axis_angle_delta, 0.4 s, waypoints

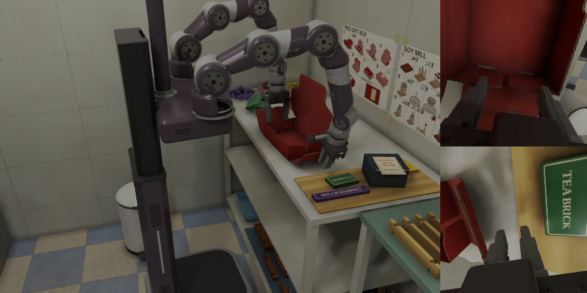R 461 -194 63, -1 38 -93, 2 -93 -38, 20. L 450 194 77, -1 -11 -99, -100 -1 1, 71. Base. Camera -213 -1230 768, 24 85 -47, 96 -29 -3

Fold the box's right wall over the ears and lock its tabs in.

right position: 0.0 0.1 0.0; rotation: -0.86 -0.51 0.01 0.3
left position: -0.3 -0.1 -0.7; rotation: -0.40 -0.30 0.87 0.3; gripper: 7.1
base: 0.0 0.0 0.0
